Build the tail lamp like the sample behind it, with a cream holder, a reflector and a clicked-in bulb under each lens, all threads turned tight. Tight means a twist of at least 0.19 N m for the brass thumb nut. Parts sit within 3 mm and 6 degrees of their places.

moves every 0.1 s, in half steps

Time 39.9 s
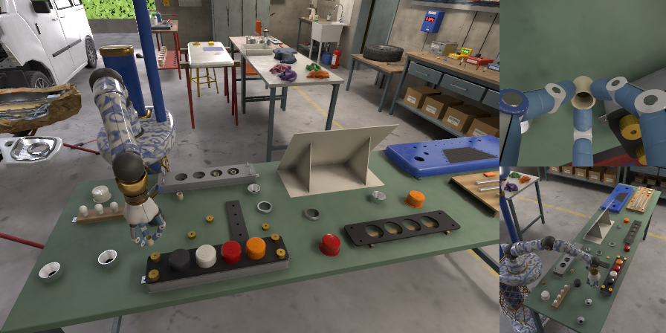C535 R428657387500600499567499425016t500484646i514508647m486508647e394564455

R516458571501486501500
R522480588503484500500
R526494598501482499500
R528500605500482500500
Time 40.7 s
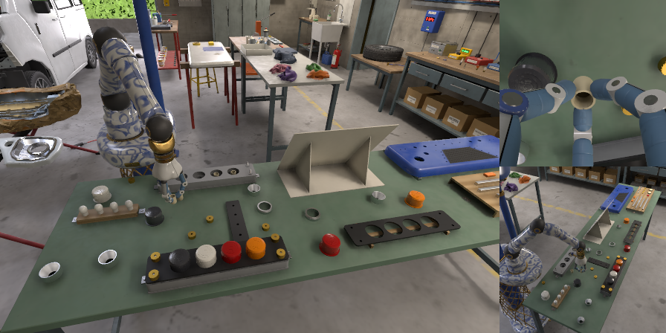C535 R439651427500600500583500444016t500484646i514508647m486508647e395540476

R528500605500482500500
R529500606501482499500
R529500606503484500500
R528500605501484501500
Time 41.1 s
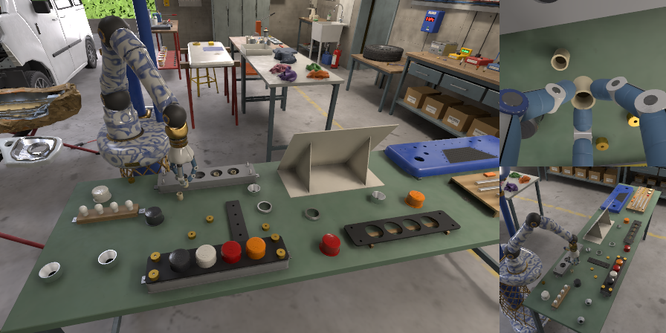C535 R444651449500600499589500455016t500484646i514508647m486508647e396534486

R528498605501482501500
R525500599503482500500
R522502585501484499500
R515512558500490500500
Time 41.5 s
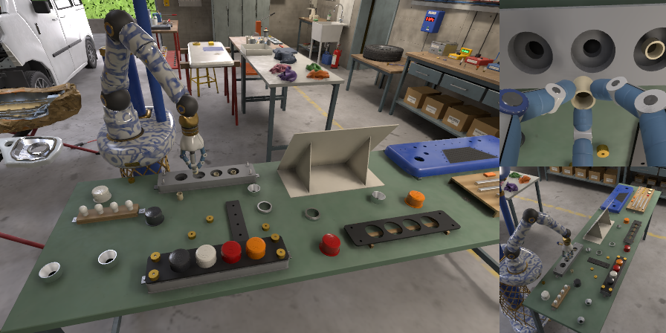C535 R450651470500600500594500467016t500484646i514508647m486508647e398531495

R508518531
R504516513
hold
R500500500501500499500
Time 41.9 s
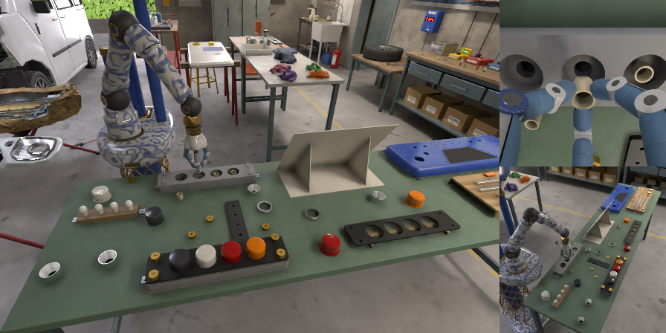C535 R451654474500600499595500468016t500484646i514508647m486508647e400532496

Rm511492494
hold
R500502500
R499510501
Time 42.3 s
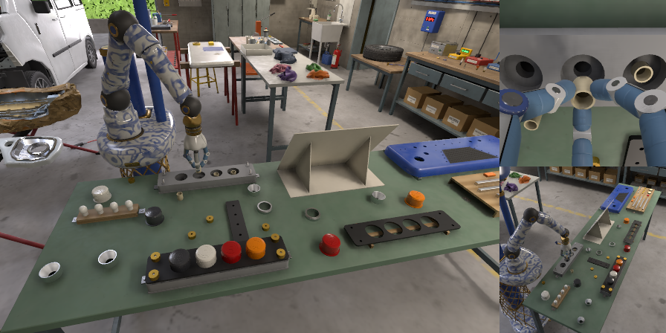C535 R451654474500600500595500468016t500484646i514508646m486508647e400532495

R499520501
R499530501
R500532500
R500526500
